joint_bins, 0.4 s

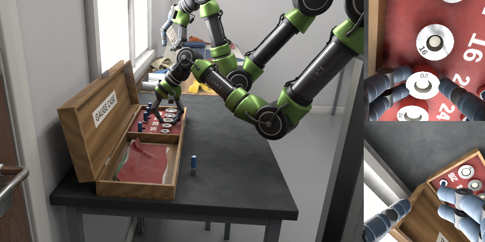R joints 7 30 131 -15 -105 -162, 576 -306 281, 31 0 -95, -80 54 -27, 30, tips 0 -24 145, 12 23 146, -12 23 147. L joints -37 24 94 -22 -83 -137, 562 -105 44, 1 -14 -99, 99 13 -1, 30, tips 0 24 145, 12 -22 147, -12 -23 147. Torso joints 588. Base. Camera 471 975 464, 3 -93 -36, -100 -5 3

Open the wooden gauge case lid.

128 128 128 128 128 128 61 128 128 128 128 128 128 128 128 128 128 128 128 128 128 128 77 128 138 131 128 118 130 128 118 130 128 128 128 128
